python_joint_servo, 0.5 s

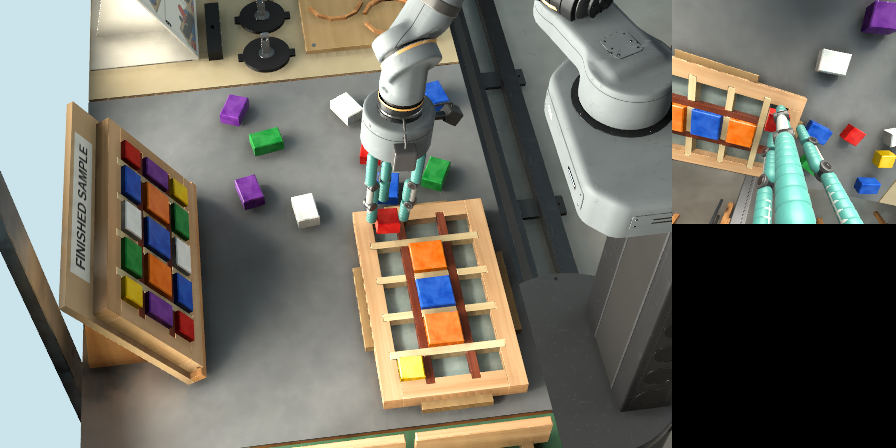R joints 71 -105 28 112 -8 38 -38, 423 67 66, 9 8 -99, 86 -50 4, 40. Torso joints 763. Base. Camera 590 1051 1351, -5 -60 -80, -99 12 -2
arm.servo_j([1.234, -1.825, 0.493, 1.956, -0.137, 0.665, -0.655])
arm.gripper.move(0.040)
torso.move(0.763)
base.move(0.000, 0.000, 0.000)

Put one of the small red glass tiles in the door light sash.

arm.servo_j([1.231, -1.824, 0.518, 1.950, -0.131, 0.643, -0.640])
arm.gripper.move(0.034)
